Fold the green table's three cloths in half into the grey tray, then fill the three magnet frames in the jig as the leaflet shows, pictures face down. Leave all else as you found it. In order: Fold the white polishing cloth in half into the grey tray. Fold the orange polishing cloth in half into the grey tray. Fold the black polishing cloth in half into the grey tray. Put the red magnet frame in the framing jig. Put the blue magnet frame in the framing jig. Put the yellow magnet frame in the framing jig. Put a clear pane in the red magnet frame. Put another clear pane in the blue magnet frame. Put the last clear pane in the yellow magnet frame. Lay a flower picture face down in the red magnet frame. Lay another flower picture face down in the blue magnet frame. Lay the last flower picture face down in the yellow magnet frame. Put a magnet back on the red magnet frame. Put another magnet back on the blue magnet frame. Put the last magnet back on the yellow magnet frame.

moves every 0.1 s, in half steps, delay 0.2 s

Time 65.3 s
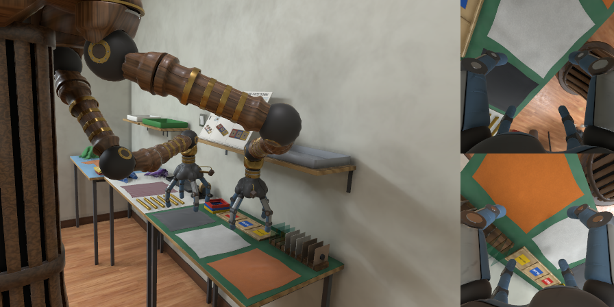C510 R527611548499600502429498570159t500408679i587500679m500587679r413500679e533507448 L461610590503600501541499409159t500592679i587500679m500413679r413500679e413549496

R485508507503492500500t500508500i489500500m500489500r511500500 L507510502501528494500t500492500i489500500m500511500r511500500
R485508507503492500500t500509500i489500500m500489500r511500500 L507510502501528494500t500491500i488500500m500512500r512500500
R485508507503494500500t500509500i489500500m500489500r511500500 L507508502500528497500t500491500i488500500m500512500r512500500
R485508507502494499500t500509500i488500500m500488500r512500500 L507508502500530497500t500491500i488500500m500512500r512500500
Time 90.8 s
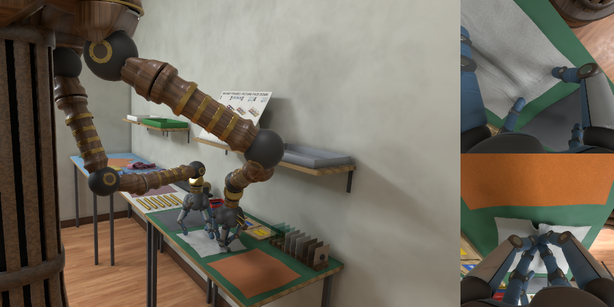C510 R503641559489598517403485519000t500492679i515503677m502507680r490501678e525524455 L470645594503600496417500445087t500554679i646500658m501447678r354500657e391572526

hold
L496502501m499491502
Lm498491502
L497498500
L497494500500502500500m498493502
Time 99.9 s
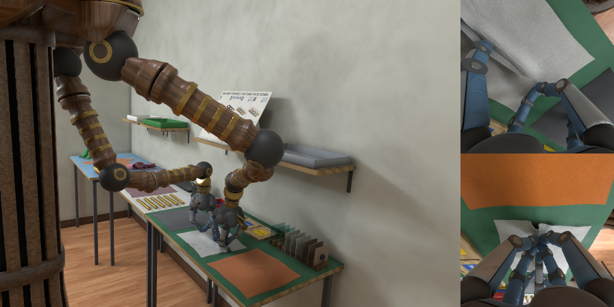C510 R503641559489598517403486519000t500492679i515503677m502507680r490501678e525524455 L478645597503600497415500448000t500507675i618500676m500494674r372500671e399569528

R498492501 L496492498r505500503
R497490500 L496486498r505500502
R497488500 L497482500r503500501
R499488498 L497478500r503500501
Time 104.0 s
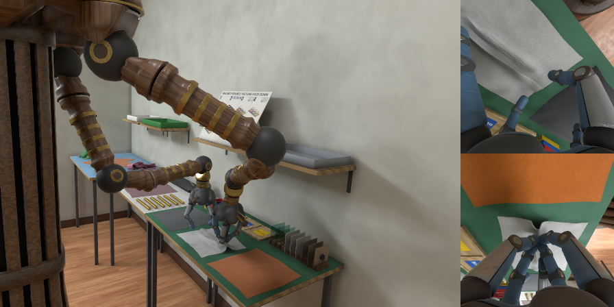C510 R503638558489598517403485519000t500492679i515503677m502507680r490501678e526522454 L476639596501600499415500448068t500544679i646500657m500456679r354500657e398569527

L498512501
L499512498500500500500
L499510498
L497506500
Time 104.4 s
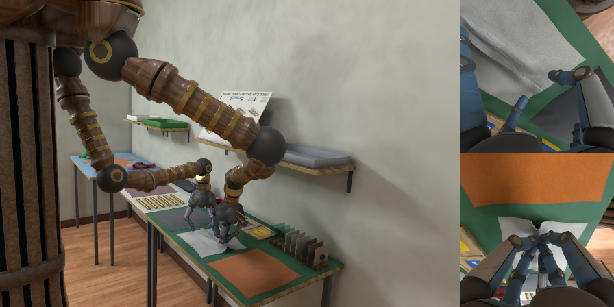C510 R503638559489598517403486519000t500492679i515503677m502507680r490501678e526522454 L476642596501600498415500448068t500544679i646500657m500456679r354500657e397570528

hold
L497500500
hold
hold
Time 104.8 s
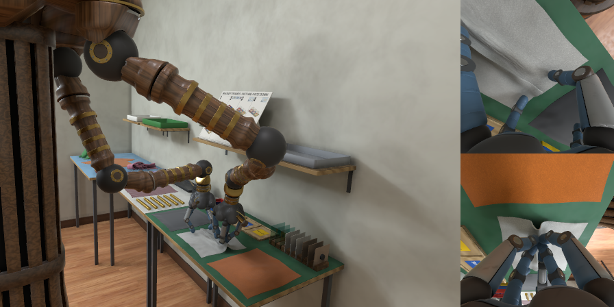C510 R503638558489598517403485519000t500492679i515503677m502507680r490501678e526522454 L476643596501600498415500448068t500544679i646500657m500456679r354500657e397570528

hold
L497500500
L497504500
L497504500
L497504500
L497504500
L497504500
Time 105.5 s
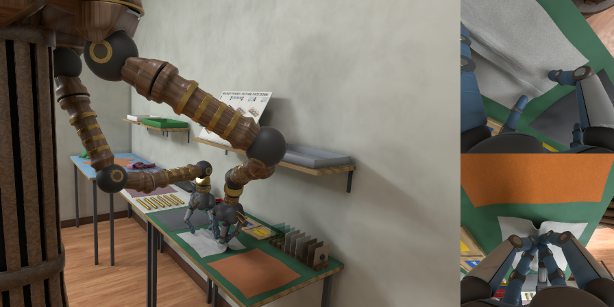C510 R503638559489598517403486519000t500492679i515503677m502507680r490501678e526522454 L476644596501600498415500448068t500544679i646500657m500456679r354500657e397570528

hold
L498504501
Lm500500501
hold
Lt500498500i499500501m500502500r501500501
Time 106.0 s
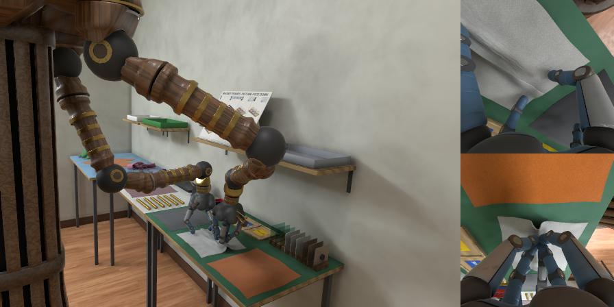C510 R503638558489598517403486519000t500492679i515503677m502507680r490501678e526522454 L476645596501600498415500448068t500544679i646500657m500456678r354500657e397570528

Lt500495498i494500505m500506498r505500504
Lt500495499i492500506r507500506
L497502500500500500500t500496499i492500506m500504499r508500506
Lt500498500i493500505m500501500r507500505
Lm500499501r506500504
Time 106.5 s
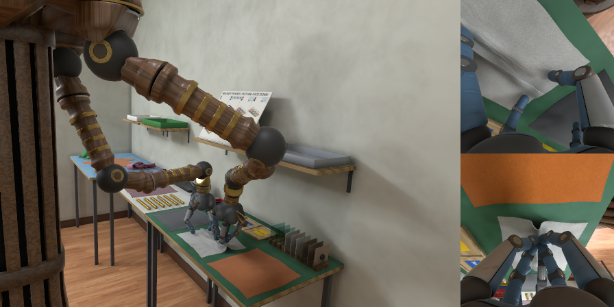C510 R503638558489598517403486519000t500492679i515503677m502507680r490501678e526522454 L476645596501600498415499448061t500542678i640500662m500461677r360500662e398570528

Lt500497500i498500502m500501500r502500502
L497502500t500490497i498500502m500512496r502500502
Lt500481492i495500504m500524489r504500503
Lt500477490i492500505m500529486r508500505
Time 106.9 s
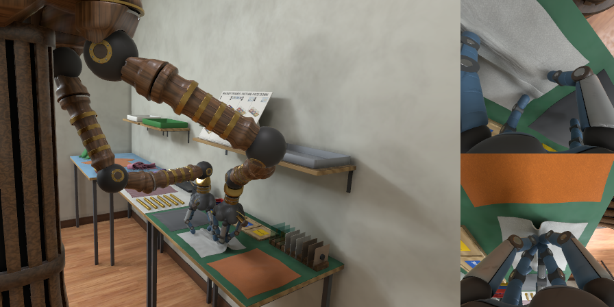C510 R503638558489598517403486519000t500492679i515503677m502507680r490501678e526522454 L476645596500600498415499448059t500541678i635500666m500462677r365500666e398570528

L497500500t500484493i492500505m500521490r508500505
L497498500t500513508i515500488m500483511r485500489
Lt500513510m500481514
Lt500511507m500484511
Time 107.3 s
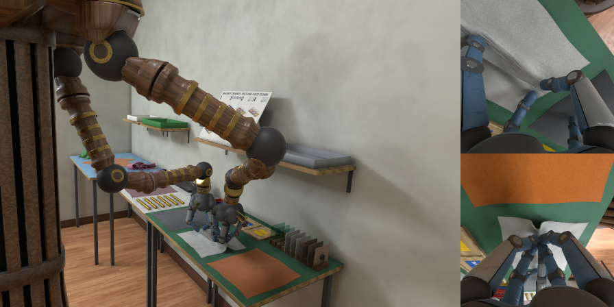C510 R503638559489598517403485519000t500492679i515503677m502507680r490501678e526522454 L476645596501600498415500448009t500518669i628500671m500489665r372500670e397570528

Lt500490498i502500499m500513496r498500499
Lt500480492i495500504m500528486r505500504
Lt500475488i492500506m500534481r508500507
Lt500510504i503500497m500485506r496500497
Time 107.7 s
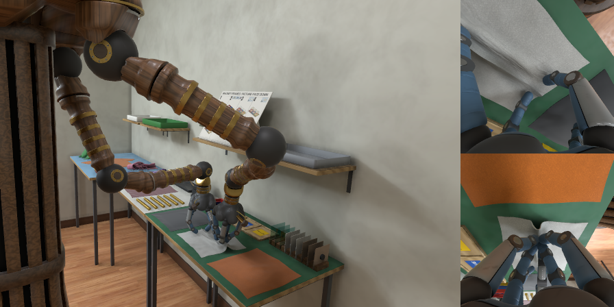C510 R503638558489598517403486519000t500492679i515503677m502507680r490501678e526522454 L476645596501600498415500448025t500524677i644500659m500480675r356500660e397570528

hold
Lt500517507i506500496
Lt500510503i503500498
Lt500506501m500494502
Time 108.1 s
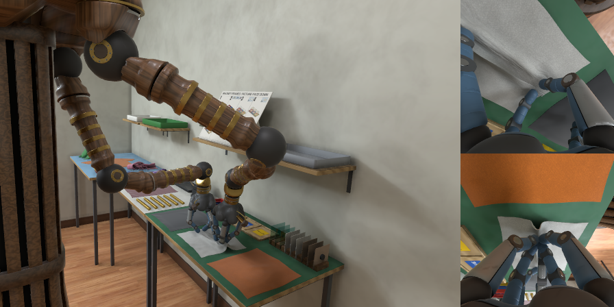C510 R503638559489598517403485519000t500492679i515503677m502507680r490501678e526522454 L476645596501600498415500448026t500523676i644500659m500477676r355500659e397570528

Lm500495502
Lt500506501m500495502
Lt500505502m500494503
hold
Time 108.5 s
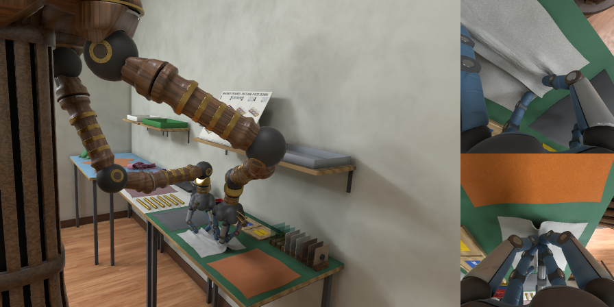C510 R503638558489598517403485519000t500492679i515503677m502507680r490501678e526522454 L476645596501600498415500448036t500529677i645500658m500473677r354500657e397570528

Lt500504502m499493503
hold
Lt500503502m499493503
Lm500492503
hold
Lt500503502
Lm499492503
hold
hold
hold
Lt500503502
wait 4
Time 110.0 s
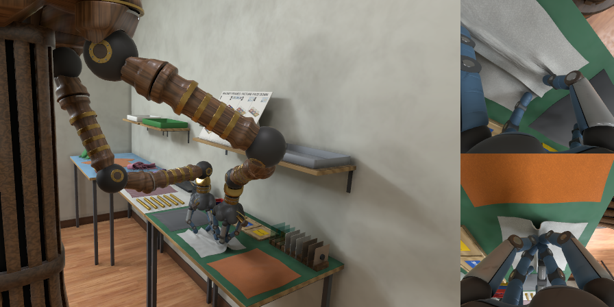C510 R503638558489598517403486519000t500492679i515503677m502507680r490501678e526522454 L476644596501600498415500448040t500529679i645500658m500470679r354500657e397570528

hold
hold
Lm500494503
hold
hold
hold
hold
hold
Lm500494502
hold
hold
hold
hold
Lt500504501
hold
hold
hold
hold
hold
hold
hold
hold
hold
hold
Lt500503502
hold
hold
hold
Lt500503501
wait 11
Lm501495501
hold
hold
hold
Lm500497502
hold
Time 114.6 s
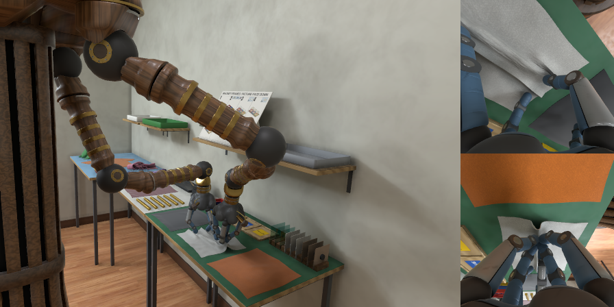C510 R503638558489598517403486519000t500492679i515503677m502507680r490501678e526522454 L476644596501600498415500448041t500530679i645500658m500469679r354500657e398570528

hold
Lm500497502
hold
Lm500497502
hold
Lm500498501
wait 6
L496504501t500505501m500495500
L497502502t500506501
L495502504m499495501
L495500504
L496498505
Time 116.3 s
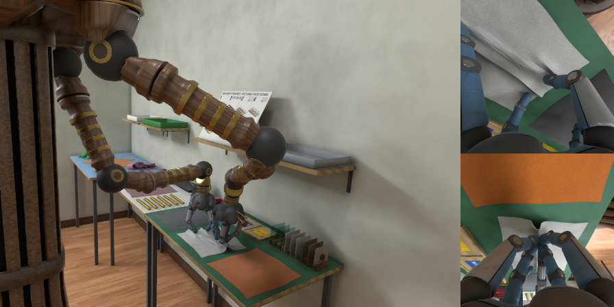C510 R503638558489598517403485519000t500492679i515503677m502507680r490501678e526522454 L477645596501600498415500448045t500532679i645500658m500467679r354500657e398570528

L496498505
hold
Lm499499500
Lt500500501m499500500
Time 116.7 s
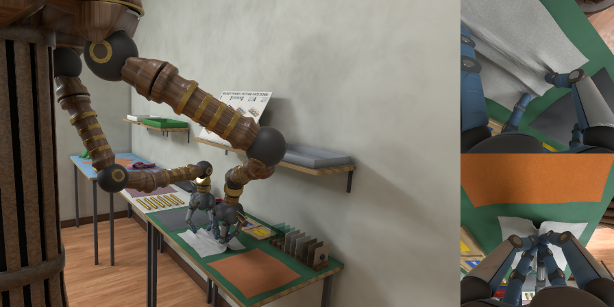C510 R503638559489598517403486519000t500492679i515503677m502507680r490501678e526522454 L476644597501600498415500448049t500535679i645500658m500466679r354500657e398570529

Lt500497499m500505498r501500501
Lt500493497i497500502m500510496r505500504
Lt500493497i493500506r507500506
Lt500496498i492500506m500505498r508500506
Lt500503502i505500496m500494503r496500496
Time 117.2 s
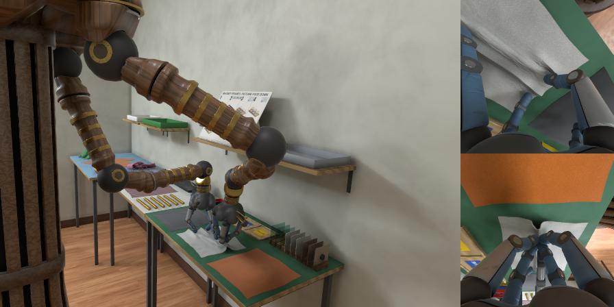C510 R503638559489598517403486519000t500492679i515503677m502507680r490501678e526522454 L476644597501600498415500448036t500529677i640500663m500473676r358500661e398570529

Lt500502502i509500492m500496503
Lt500499501m500500502
Lt500496500r497500498
Lt500495500m500505500
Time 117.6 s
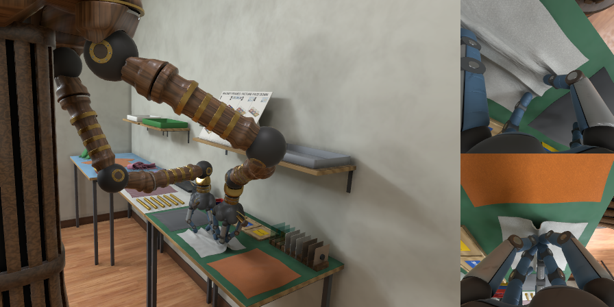C510 R503638558489598517403486519000t500492679i515503677m502507680r490501678e526522454 L476644597501600498415500448039t500530679i641500662m500471679r355500658e398570529

Lt500496500m500505500
Lt500496500m500505500
Lt500496500m500505500
Lt500496500m500505500
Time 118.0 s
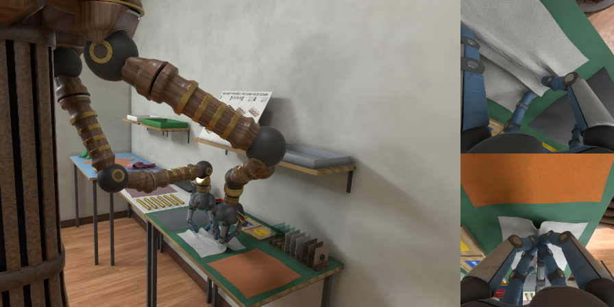C510 R503638559489598517403485519000t500492679i515503677m502507680r490501678e526522454 L476644597501600498415500448029t500524679i641500662m500476679r354500657e398570529

Lt500496500m500506500
Lt500496500m500506499
Lt500496500m500507499
Lt500495500m500507499
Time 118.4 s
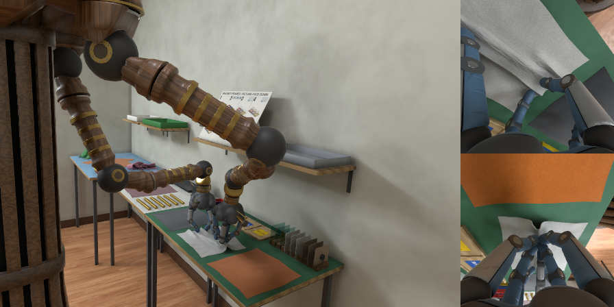C510 R503638558489598517403485519000t500492679i515503677m502507680r490501678e526522454 L477644597501600499415500448019t500519679i641500662m500480680r354500657e398570529

Lt500495500
Lt500495500m500506499
Lt500495500m500505500
Lt500495500m500505500
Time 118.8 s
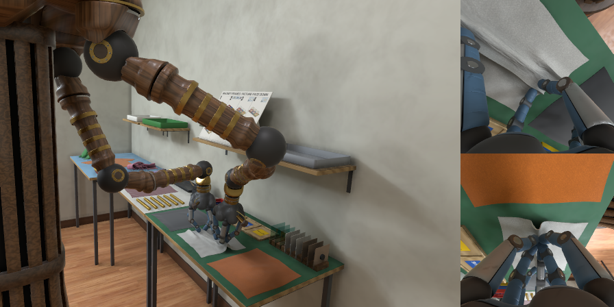C510 R503638559489598517403485519000t500492679i515503677m502507680r490501678e526522454 L476644597501600498415500448007t500513679i641500662m500487679r354500657e398570529

Lt500495500m500505500
Lt500494500m500507501
Lt500493499m500502499
Lt500492496m500510495
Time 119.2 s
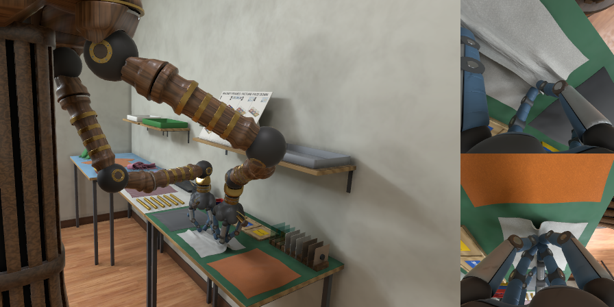C510 R503638558489598517403486519000t500492679i515503677m502507680r490501678e526522454 L477644597501600499415500448001t500510681i641500662m500490681r354500657e398569529

Lt500481489i501500499m500526486r504500503
Lt500474483i497500502m500539476r507500506
Lt500471480i494500505m500542471r508500506
Li494500505r508500506
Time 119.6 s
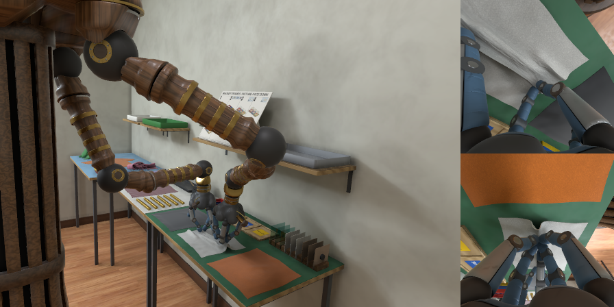C510 R503638559489598517403485519000t500492679i515503677m502507680r490501678e526522454 L477644597501600499415500448000t500510682i639500664m500492682r358500661e398569529

Li496500503r508500506
Li496500503r508500505
Lr508500505
Lr508500505
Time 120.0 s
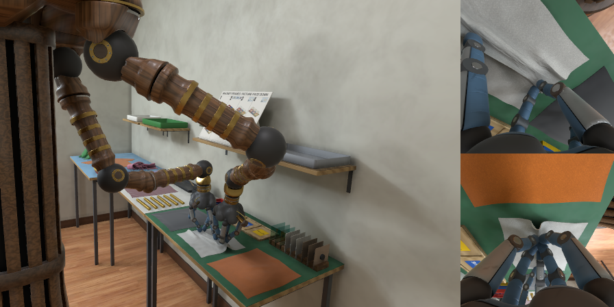C510 R503638558489598517403485519000t500492679i515503677m502507680r490501678e526522454 L477644597501600499415500448000t500511682i632500669m500492682r367500668e398569529

Li498500501r508500505
Lr509500505
Lr508500504
Li497500502r506500503
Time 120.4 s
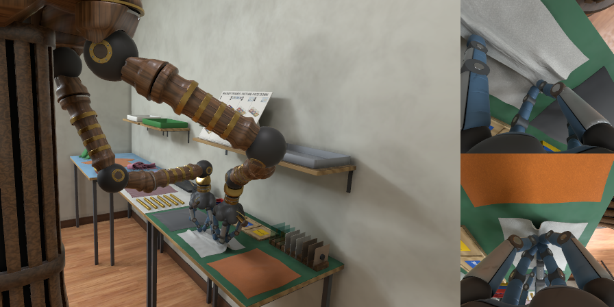C510 R503638558489598517403485519000t500492679i515503677m502507680r490501678e526522454 L477644597501600499415500448000t500511682i628500671m500492682r377500674e398569529

L494502499i496500502r505500502
L494500499
R497496500 L494496499
R497494500 L494492499i497500502
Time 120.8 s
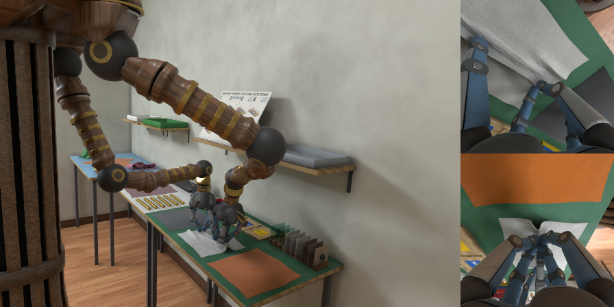C510 R503638558489598517403485519000t500492679i515503677m502507680r490501678e526522454 L477644597501600499415500448000t500511682i625500673m500492682r384500677e398569529

R497494500 L497488500i496500502
R497494500 L497484500
R498494501 L497482500i498500500
R498494501 L497482500i498500501
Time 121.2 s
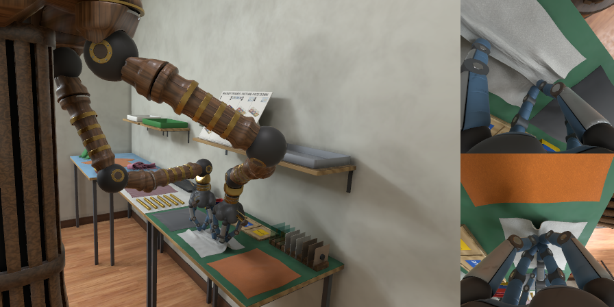C510 R503637558489598517403486519000t500492679i515503677m502507680r490501678e527522454 L476641597501600498415500448000t500511682i621500675m500492682r385500677e398570528

R497494500 L497482500i497500501
R497494500 L497482500498500501500i496500502
R497494500 L497484500i497500501
R498494501 L497486500i498500501
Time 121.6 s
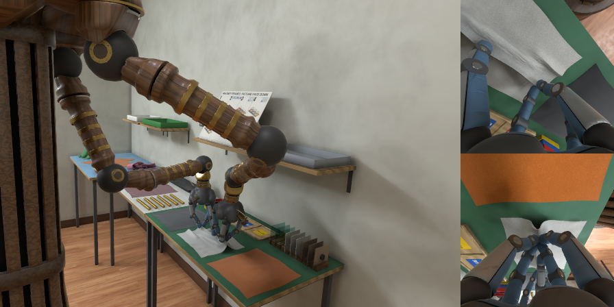C510 R503636558489598517403486519000t500492679i515503677m502507680r490501678e527521454 L476637597500600498415499448000t500511682i618500676m500492682r385500677e398569528

L497490500
R497496500 L497492500
hold
hold
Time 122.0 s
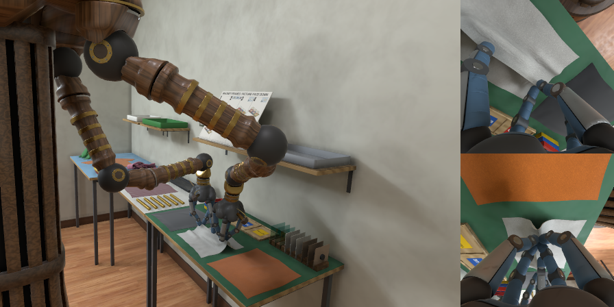C510 R503635559489598517403485519000t500492679i515503677m502507680r490501678e527521454 L476635597500600498415499448000t500511682i616500677m500492682r385500677e399569528

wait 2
R497494500 L497494500
R497490500 L497490500
R497482500 L499482498
R496476498 L496476498
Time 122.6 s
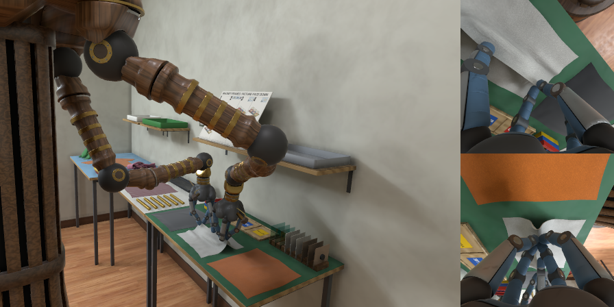C510 R503634558489598517403486519000t500492679i515503677m502507680r490501678e527521453 L476634597500600498415499448000t500511682i616500677m500492682r385500677e399569528

R496468498 L496470498
R497466500 L496466498e512492493
R494464499 L496464498e514492492
R494464499 L496466498500500500500e512494496
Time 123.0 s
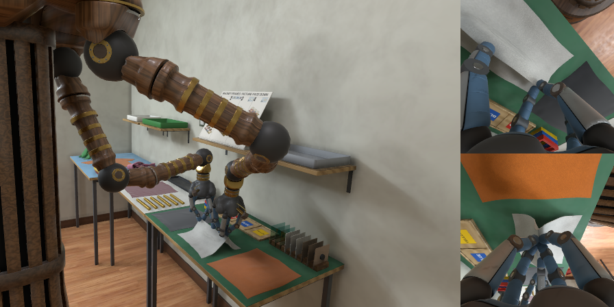C510 R503628558489598517403486519000t500492679i515503677m502507680r490501678e529518452 L476628597501600498415499448000t500511682i616500677m500492682r385500677e400568527

R496464498 L497464500e512494499
R496464498 L496464498e513492497
R494464499 L494466499e513492497
R496464498 L496466498e513492497
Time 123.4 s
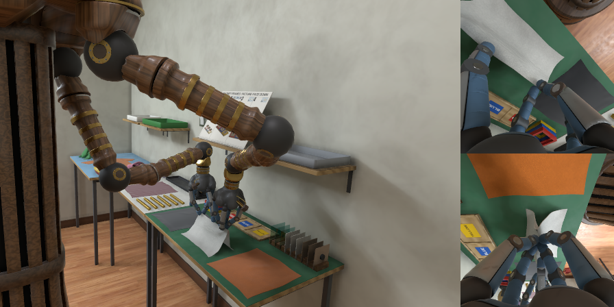C510 R502620558489598517403486519000t500492679i515503677m502507680r490501678e531514451 L476620596501600498415500448000t500511682i616500677m500492682r385500677e401568526

R496464498 L497464500e514492499
R496466498 L494464499500500500500e514492499
R494464499 L496464498e513492497
R494464499 L496466498e514490499
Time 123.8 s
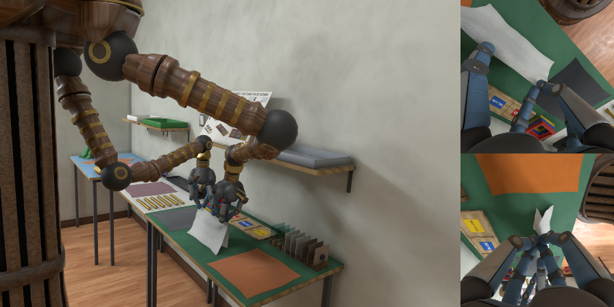C510 R502613557489598517403486519000t500492679i515503677m502507680r490501678e532510449 L475613596501600498415500448000t500511682i616500677m500492682r385500677e403567525

R494468499 L496470498e514492499
R497474500 L496474498e513494500
R497482500 L497480500e510494500
R497486500 L496488501e508494501
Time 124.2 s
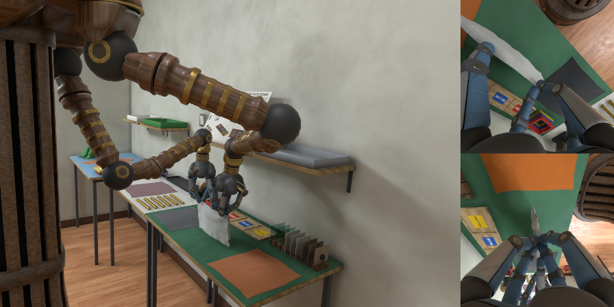C510 R502606557489598517403486519000t500492679i515503677m502507680r490501678e533506449 L475606596501600498415500448000t500511682i616500677m500492682r385500677e405565525

L496494501
hold
hold
hold
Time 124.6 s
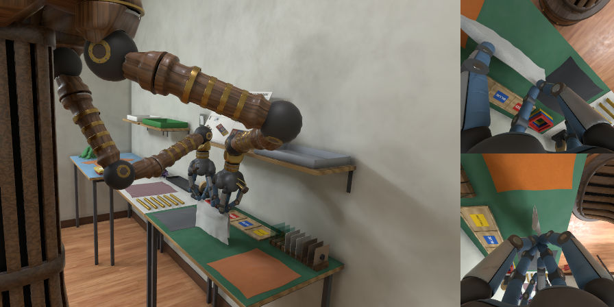C510 R502605557489598517403486519000t500492679i515503677m502507680r490501678e534505448 L475605596501600498415500448000t500511682i616500677m500492682r385500677e405565525

hold
hold
hold
hold
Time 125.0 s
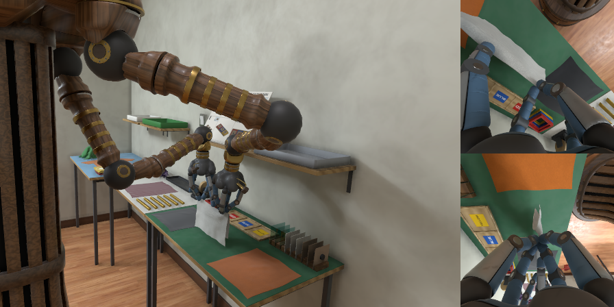C510 R502605557489598517403485519000t500492679i515503677m502507680r490501678e534505448 L475605596501600498415500448000t500511682i616500677m500492682r385500677e405565525

hold
hold
hold
hold
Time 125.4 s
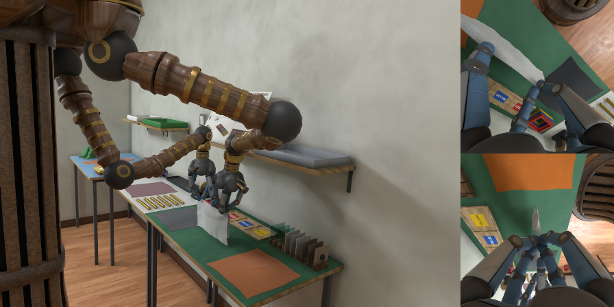C510 R502605557489598517403485519000t500492679i515503677m502507680r490501678e534505448 L475605596501600498415500448000t500511682i616500677m500492682r385500677e405565525

hold
hold
hold
hold
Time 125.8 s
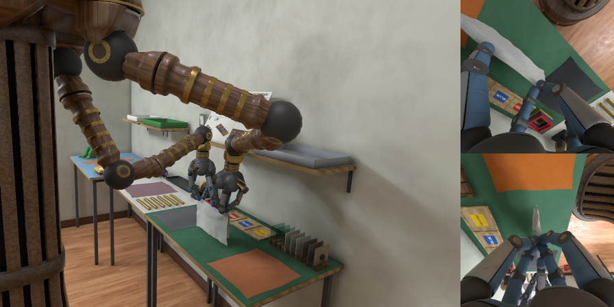C510 R502605557489598517403485519000t500492679i515503677m502507680r490501678e534505448 L475605596501600498415500448000t500511682i616500677m500492682r385500677e405565525

hold
hold
hold
hold
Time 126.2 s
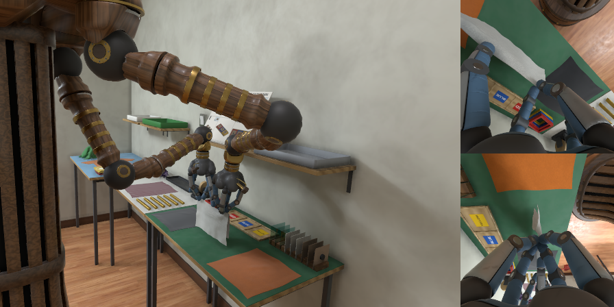C510 R502605557489598517403485519000t500492679i515503677m502507680r490501678e534505448 L475605596501600498415500448000t500511682i616500677m500492682r385500677e405565525

hold
hold
hold
hold
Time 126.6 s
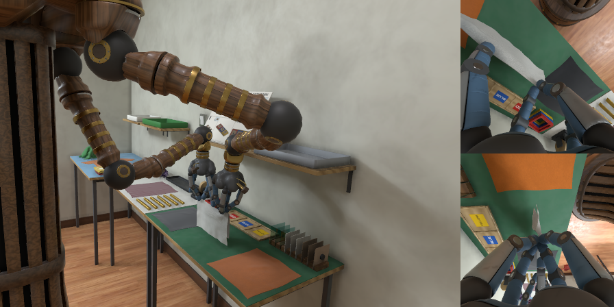C510 R502605557489598517403486519000t500492679i515503677m502507680r490501678e534505448 L475605596501600498415500448000t500511682i616500677m500492682r385500677e405565525

hold
hold
hold
hold
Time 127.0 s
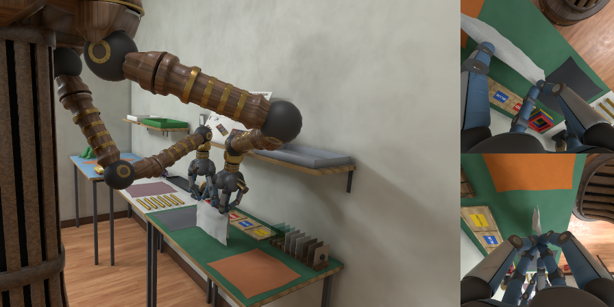C510 R502605557489598517403486519000t500492679i515503677m502507680r490501678e534505448 L475605596501600498415500448000t500511682i616500677m500492682r385500677e405565525

hold
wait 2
R496490498502500499500 L499490498503500498500
R498480497502500496500 L499480496504500495500
R499468493504500492500 L498468491504498492500
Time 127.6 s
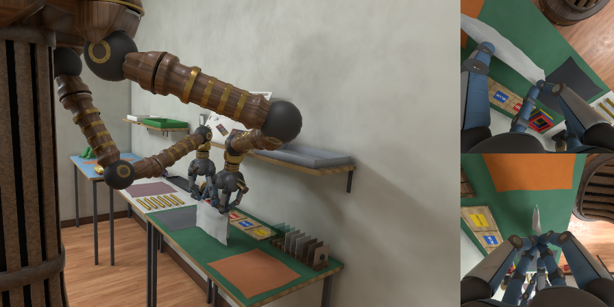C510 R502604557489598517403486519000t500492679i515503677m502507680r490501678e534505448 L475605596501600498415500448000t500511682i616500677m500492682r385500677e405565524

R500456490504498489500 L497458490505496491500
R501446489505498486500e511460489 L500446487507496489500
R503440488505498486500 L503440485509498488500
R505438484505498486500 L505438484509498488500
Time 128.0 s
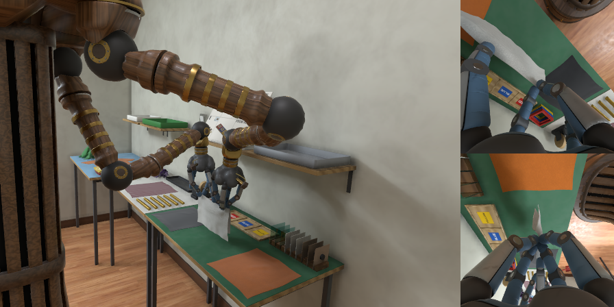C510 R502597555495598520402491518000t500492679i515503677m502507680r490501678e535499445 L475597594507600503416507446000t500511682i616500677m500492682r385500677e403566522

R507438482505500486500 L505438481507496487500e507488477
R508436481505500486500 L507438479506496488500e521476458
R510438480506500488500 L508438478507498489500e531464443
R510440480506498488500 L511438479508498491500m500541470e538454435
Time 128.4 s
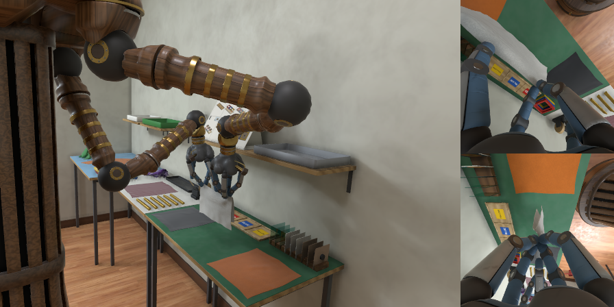C510 R504583552505597524401501517000t500492679i515503677m502507680r490501678e537490440 L477583590517598509419519445000t500511682i616500677m500492682r385500677e404564516

R511440479504498489500 L513440477508498491500e538448432
R513440477503500490500 L513440477505498491500e537442431
R513440477505500491500 L513440477505498491500e537436431
R513442477505500491500 L513442477507498492500e534432430
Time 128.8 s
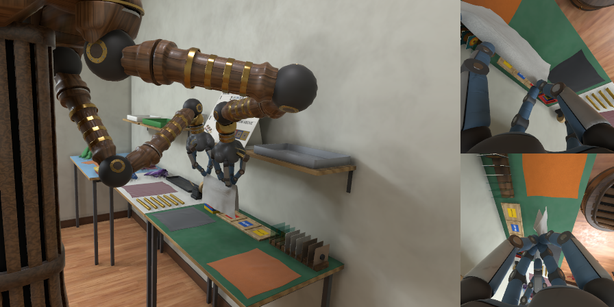C510 R508570547513595528402509516000t500492679i515503677m502507680r490501678e537481433 L481570586524596515421528445000t500511682i616500677m500493682r385500677e411553501

R514442476504500492500 L515442473507500492500e530432434
R519442475504500492500 L518442474507500492500e522446453
R519444475504500492500 L518442474506498495500
R519444475504500492500 L518444474506498495500
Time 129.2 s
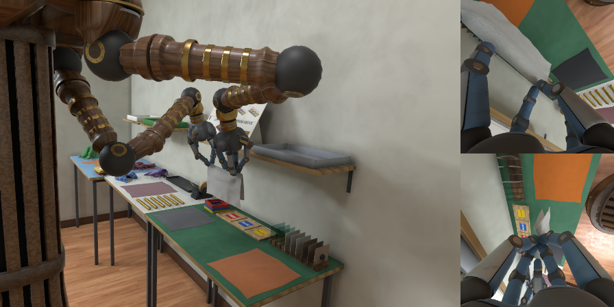C510 R512557542520593532403515517000t500492679i515503677m502507680r490501678e536473424 L485557580531593518423536446000t500511682i616500677m500493682r385500677e417539487

R519444475504500495500 L518444474505500494500
R520444474504500495500 L519444472504500492500
R519444472505500494500 L522444473504500495500e511470481
R522446473505500494500 L522446473504500495500e512468483
